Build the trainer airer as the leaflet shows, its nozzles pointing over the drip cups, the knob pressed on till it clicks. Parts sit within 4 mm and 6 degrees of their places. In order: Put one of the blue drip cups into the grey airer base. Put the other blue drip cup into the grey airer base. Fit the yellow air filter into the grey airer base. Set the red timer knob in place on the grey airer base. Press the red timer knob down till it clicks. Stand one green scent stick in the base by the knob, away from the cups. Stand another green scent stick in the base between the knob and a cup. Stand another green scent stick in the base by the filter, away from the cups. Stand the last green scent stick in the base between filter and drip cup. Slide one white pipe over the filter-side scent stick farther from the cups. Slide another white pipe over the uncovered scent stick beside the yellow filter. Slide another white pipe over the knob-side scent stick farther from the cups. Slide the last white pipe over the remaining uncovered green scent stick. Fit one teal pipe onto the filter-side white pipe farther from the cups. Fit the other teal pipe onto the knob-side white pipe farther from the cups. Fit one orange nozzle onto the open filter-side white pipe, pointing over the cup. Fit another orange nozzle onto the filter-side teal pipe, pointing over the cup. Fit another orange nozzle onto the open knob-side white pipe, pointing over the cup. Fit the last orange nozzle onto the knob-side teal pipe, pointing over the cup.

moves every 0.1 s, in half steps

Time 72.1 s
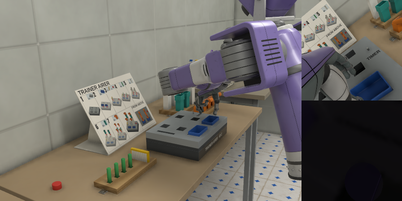C515 R586576625500600500439500420062t515508625i524585626m506585626r490540566e638550591 L556601576500600501579501438045t515485625i524424626m506425626r490460566e513553517

L404508431498556499500t500490500i500513500m500512500
L401508428498558499500t500490500i500506500m500506500
L401506428497558501500t500494500i500503500
L403506429499556502500t500495499i500504499m500504499r500500499
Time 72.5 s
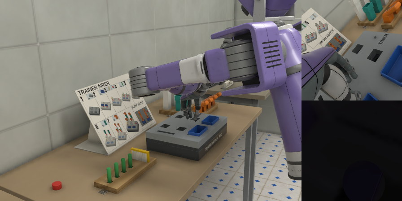C515 R586576624500600500439500420062t515508625i524585626m506585626r490540566e638550591 L537603562500600501548500412024t515473625i524434626m506434626r490460566e490548491

L399508427500556500500t500498500i500503500m500502500r500499500
L401508428498556499500t500496499i500503499m500502499r500499500
L399506427498558499500t500490498i499504499m500504499r500500498e475450352
L401506428500558500500t500499500i500499500m501500500r500501500e490448372
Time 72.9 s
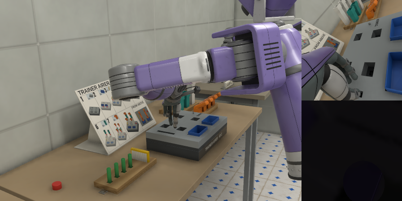C515 R586576624500600500439500420062t515508625i524585626m506585626r490540566e638550591 L516605546500600499509499400016t515468624i524438625m506437625r490459566e480540459

L412506438501552498500i500499501m500499501
L416504443500548500500
L422506447500546500500
L424508448500544500500
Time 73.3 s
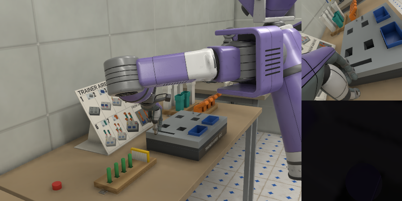C515 R586576624500600500439500420062t515508625i524585626m506585626r490540566e638550591 L499606534500600500475500403018t515470624i523437626m506437626r490460566e481533442

L427512447500544500500
L437522454500540500500
L454538465500532500500
L469552478500520500500
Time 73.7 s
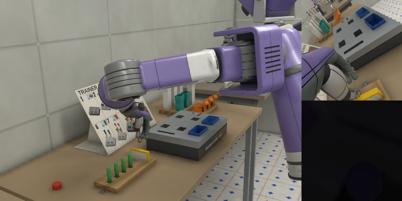C515 R586576624500600500439500420062t515508625i524585626m506585626r490540566e638550591 L485610525500600500450500413018t515470624i523437626m506437626r490460566e482535438

L485558490500510500500
L495558497
L500550500
L500532500
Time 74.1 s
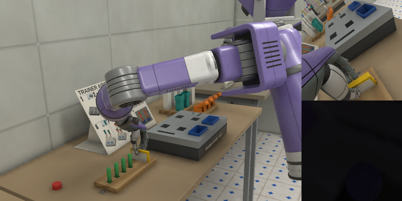C515 R586576624500600500439500420062t515508625i524585626m506585626r490540566e638550591 L484622524501600500447501415018t515470624i523437626m506437626r490460566e482540441

hold
L500500500
hold
Lt500498500i500504500m500503500
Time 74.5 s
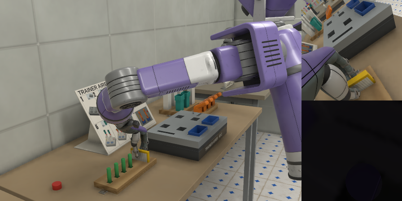C515 R586576624500600500439500420062t515508625i524585626m506585626r490540566e638550591 L484623524501600500447501415018t515470624i523437626m506437626r490460566e482541441

Lt500495500i500506500m500506500
Li500507500
Lt500495500i500507500m500506500
Lt499500500i500502500
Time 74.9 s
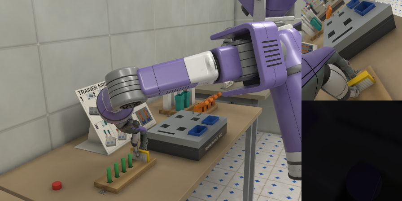C515 R586576624500600500439500420062t515508625i524585626m506585626r490540566e638550591 L484623524500600500447501415010t515467625i524442626m506442626r490460566e482541441

Lt500491497i499506498m500504498r500499499
Lt502480492i498509495m500507495r500500497
Lt503472488i497513494m499511493
L500498500t503474489m499511494r500500497
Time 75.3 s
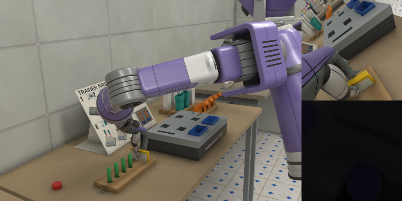C515 R586576624500600500439500420062t515508625i524585626m506585626r490540566e638550591 L484623524500600500447500415007t515465624i524443626m506443625r490460563e482541441

L500482500t503476490i497514494r500500497
L502460501
L510434511503500499500r500500497
L522418524504500498500e498470492
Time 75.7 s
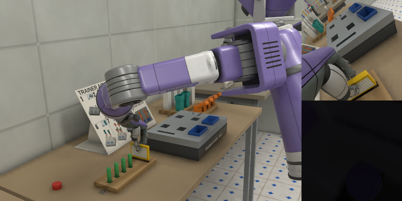C515 R586576624500600500439500420062t515508625i524585626m506585626r490540566e638550591 L484615524501600501447501415006t515464624i523443626m506443625r490460560e482538439

L544424546507500493500t503476490r500499497e495476511
L566438567509500489500e492486531
L576452578513502487500e491496547
L578454582513500487500r500499499
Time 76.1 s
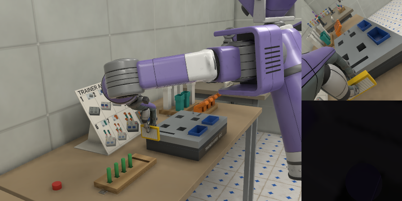C515 R586576624500600500439500420062t515508625i524585626m506585626r490540566e638550591 L496602536506600507447510416006t515464624i523443626m506443625r490459557e480535444

L572464573512500489500
L559480560511500490500
L536506536r500499499
L515526517
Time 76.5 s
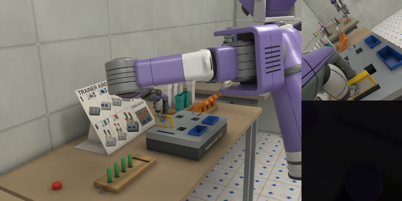C515 R586576624500600500439500420062t515508625i524585626m506585626r490540566e638550591 L509598549513598514448519417006t515464624i523443626m506443625r490458557e480536453

L503526502501500498500
L500512500
hold
hold
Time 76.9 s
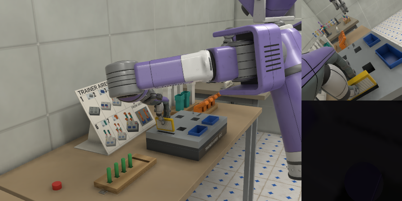C515 R586576624500600500439500420062t515508625i524585626m506585626r490540566e638550591 L509601550514598514448520417006t515464624i523443626m506443625r490457556e480538454

L500506500
L499510502499500497500
L499512502
L499510502
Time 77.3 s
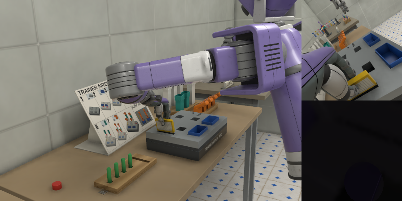C515 R586576624500600500439500420062t515508625i524585626m506585626r490540566e638550591 L509603550515598514448520417006t515464624i523443626m506443625r490457556e480539454

L498508499
L496504499
L496502499499500502500
L497502501498500503500
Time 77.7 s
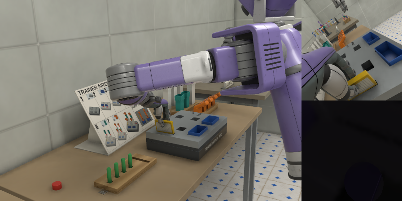C515 R586576624500600500439500420062t515508625i524585626m506585626r490540566e638550591 L508604550515598514448520417006t515464624i523443625m506443625r490457556e480539455

L502502504493500507500e497482515
L506504506488500511500
L509506508484500513500
L507508507484500513500
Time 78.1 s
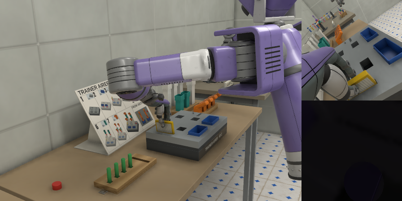C515 R586576624500600500439500420062t515508625i524585626m506585626r490540566e638550591 L509605551508599507447510416006t515464624i523443625m506443625r490457556e479536459

L507514507488500511500
L506518506492500509500
L503522502496500507500
L502520501
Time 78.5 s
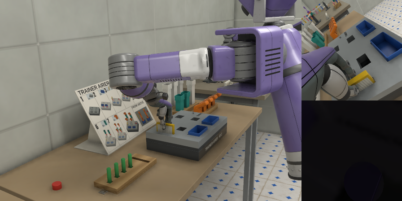C515 R586576624500600500439500420062t515508625i524585626m506585626r490540566e638550591 L510608552501600500446501416006t515464624i523443625m506443625r490457556e480534465

L500518500
L500510500
L500504500
hold
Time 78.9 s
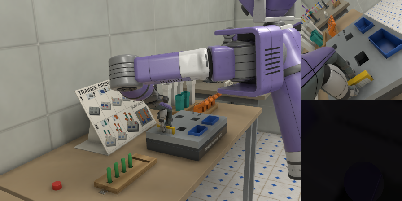C515 R586576624500600500439500420062t515508625i524585626m506585626r490540566e638550591 L510611552501600500446501416006t515464624i523443625m506443625r490457556e480535465

hold
Lt501488496i499507498m500506498
Lt501500500i500501500m500501500
Lt500501500i500499500m500499500
Lt500501500i500498500m500498500
Lt500501500i500498500m500498500
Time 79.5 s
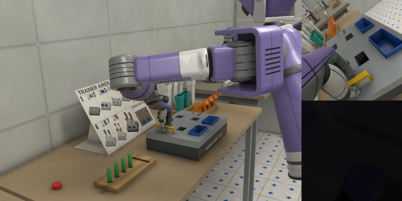C515 R586576624500600500439500420062t515508625i524585626m506585626r490540566e638550591 L510610552501600500446501416011t515467624i523441626m506441625r490457556e480535465

Lt500502500i500497500m500497500
Lt500504500i500497500m500497500
Lt500503500i500496500r500501502
Lt500501500m500498500r500501505
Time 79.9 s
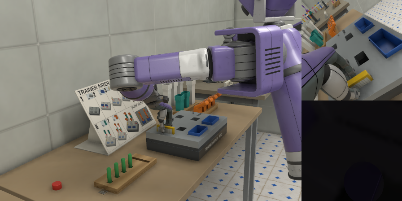C515 R586576624500600500439500420062t515508625i524585626m506585626r490540566e638550591 L510611552501600500446501416017t515470624i524437626m506438626r490458557e480535465

Lr500502506
Lr500502506
Lr500501505
L500492500e499490502
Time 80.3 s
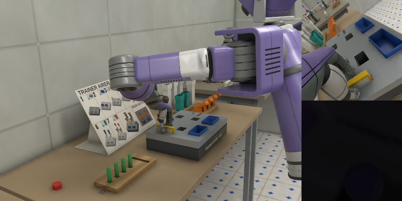C515 R586576624500600500439500420062t515508625i524585626m506585626r490540566e638550591 L510611551501600500446501416018t515470624i524436626m506437625r490460564e480535465

L500478500r500500502e498484499
L500466500e499484494
L500462500r500500501e499482494
L500472500
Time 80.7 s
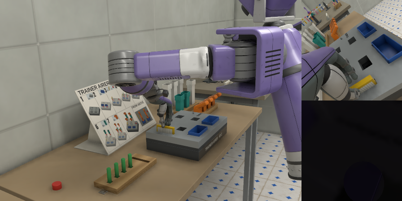C515 R586576624500600500439500420062t515508625i524585626m506585626r490540566e638550591 L510604552501600500446501416018t515470624i524436626m506437625r490460566e480532464

L500486500
hold
hold
hold
L492486495500496500500t500505500i500495499m500494500
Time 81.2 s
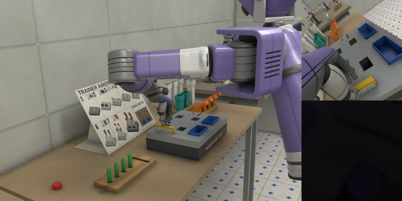C515 R586576624500600500439500420062t515508625i524585626m506585626r490540566e638550591 L510603551501600500447501415018t515470624i524436626m506437625r490460566e479531464

L477472485500492500500t500511500i500490499m500489500
L446478462500482500500t500512500i500488500m500488500
L417498441498472499500t500509500
L398512429498464499500e505500415
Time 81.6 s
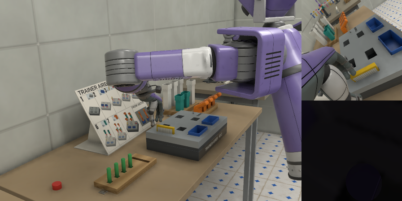C515 R586576624500600500439500420062t515508625i524585626m506585626r490540566e638550591 L497600543501600500460500408042t515482624i524424626m506424626r490460566e479530454

L392516427500462500500e510500416
L392514427500462500500e514502421
L393516426500462500500e516506427
L392512425499462502500e517502437
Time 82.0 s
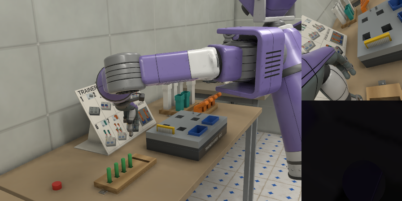C515 R586576624500600500439500420062t515508625i524585626m506585626r490540566e638550591 L475603528501600501486501401044t515483624i524424626m506424626r490460566e482530437

L393514426499462502500
L392514427499462502500
L394514428499462502500
L396512430499464502500
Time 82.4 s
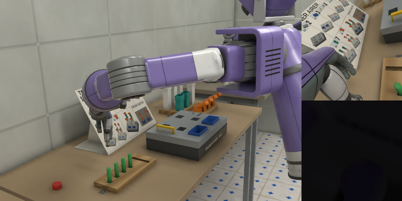C515 R586576624500600500439500420062t515508625i524585626m506585626r490540566e638550591 L453606513501600500513500401044t515483624i524424626m506424626r490460566e485531428

L395512427500462500500
L392512427500462500500
L391514426499462502500
L392516427499462502500e496500509
